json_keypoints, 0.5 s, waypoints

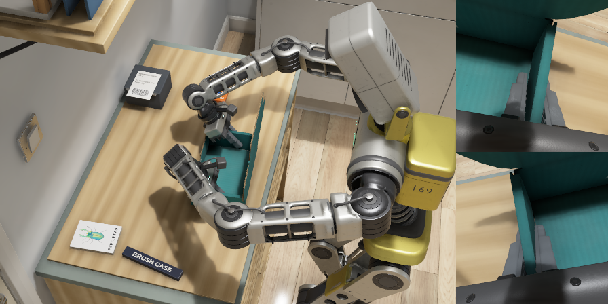R 436 -124 39, -61 -4 -79, -8 100 1, 9. L 415 99 36, -59 -4 -81, -8 100 0, 14. Base. Camera 147 1031 1452, 17 -61 -78, -96 -27 0
{"right": {"points": [508.3, -118.6, 134.3, 436.7, -138.2, 38.9, 434.5, -109.1, 39.1]}, "left": {"points": [485.5, 103.9, 132.5, 413.4, 115.6, 35.8, 416.0, 81.8, 35.7]}, "base": [0.0, 0.0, 0.000]}

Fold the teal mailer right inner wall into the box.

{"right": {"points": [508.3, -119.4, 134.4, 436.6, -137.2, 38.8, 434.6, -110.0, 39.2]}, "left": {"points": [484.9, 103.9, 127.1, 412.9, 113.8, 30.4, 415.0, 84.2, 30.4]}, "base": [-0.1, 0.0, 0.000]}
